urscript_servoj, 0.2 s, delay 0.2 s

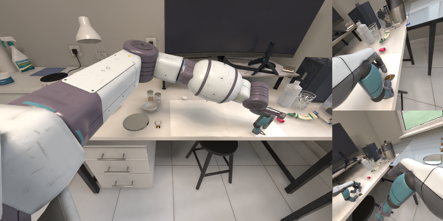R joints 97 76 -69 130 -146 38 -60, 720 -212 146, 35 75 -57, 91 -41 1, 119, tips 21 -14 152, 30 129 154, 6 130 155. L joints 129 35 -107 91 -119 46 -118, 894 63 11, 1 -11 -99, -98 21 -3, 14, tips 25 -34 133, 26 -83 135, 9 -54 93. Torso joints 276. Camera 240 61 489, 56 56 -61, 71 -71 0
servoj([1.6867, 1.3266, -1.1997, 2.2603, -2.5557, 0.6594, -1.0387]) # right
rq_move(0) # right
set_thumb([0.021, -0.014, 0.152]) # right
set_index([0.030, 0.129, 0.154]) # right
set_middle([0.006, 0.130, 0.155]) # right
servoj([2.2488, 0.6175, -1.8623, 1.5896, -2.0838, 0.7952, -2.0669]) # left
rq_move(224) # left
set_thumb([0.025, -0.034, 0.133]) # left
set_index([0.026, -0.083, 0.135]) # left
set_middle([0.009, -0.054, 0.093]) # left
set_torso([0.276])

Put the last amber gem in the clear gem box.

set_index([0.030, 0.130, 0.154]) # right
servoj([2.2352, 0.6141, -1.8636, 1.5866, -2.1022, 0.7888, -2.0561]) # left
set_thumb([0.024, -0.034, 0.133]) # left
set_middle([0.009, -0.054, 0.092]) # left
